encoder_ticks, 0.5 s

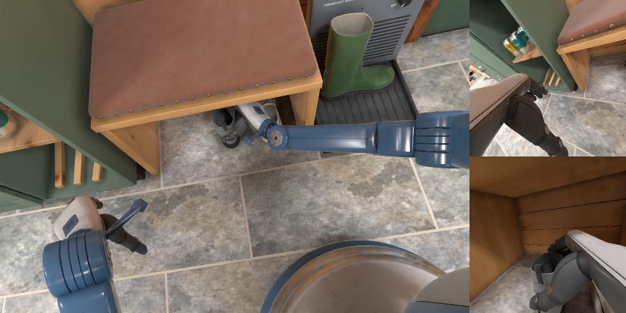R joints 10 25 -35 58 91 24 -2, 769 -345 131, 67 37 -65, 67 -67 31, 120, tips 21 -4 177, 30 145 178, 6 130 178, -18 130 173, -39 129 154. L joints 17 20 -33 115 4 -87 37, 664 111 418, 0 0 -100, -100 0 0, 136, tips 21 15 175, 30 -148 177, 6 -149 178, -18 -150 173, -40 -147 146. Torso joints 23. Camera 284 -25 1112, 34 -21 -92, -79 -60 -15
2166,2334,1651,2706,3082,2321,2029,120,21,-4,177,30,145,178,6,130,178,-18,130,173,-39,129,154,2242,2270,1673,3352,2099,1058,2475,136,21,15,175,30,-148,177,6,-149,178,-18,-150,173,-40,-147,146,23

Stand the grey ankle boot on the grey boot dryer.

2165,2334,1652,2709,3084,2321,2026,96,23,34,177,30,129,182,6,120,177,-18,130,173,-39,135,151,2242,2270,1673,3352,2099,1058,2475,136,21,15,175,30,-148,177,6,-149,178,-18,-150,173,-40,-147,146,23
